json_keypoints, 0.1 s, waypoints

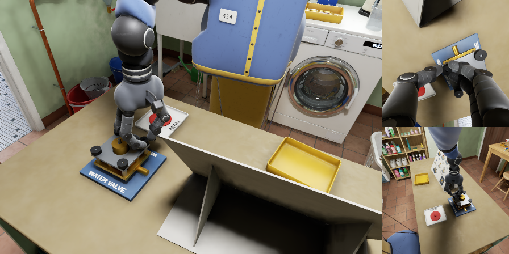R 685 -109 97, 0 0 -100, 81 -58 0, 13, tips 0 -18 176, 15 15 177, -15 19 178. Camera 1090 160 552, -71 -25 -66, -36 93 3
{"arm": {"points": [684.9, -108.1, 216.8, 671.6, -99.0, 96.8, 698.5, -118.1, 96.9], "thumb": [0.0, -18.1, 176.4], "index": [15.2, 15.5, 176.9], "middle": [-15.2, 19.4, 178.4]}}

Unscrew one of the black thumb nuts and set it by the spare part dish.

{"arm": {"points": [683.8, -110.5, 221.1, 674.2, -106.9, 101.1, 692.7, -114.3, 101.1], "thumb": [0.0, -7.8, 172.5], "index": [15.2, 10.2, 175.3], "middle": [-15.2, 8.0, 174.4]}}
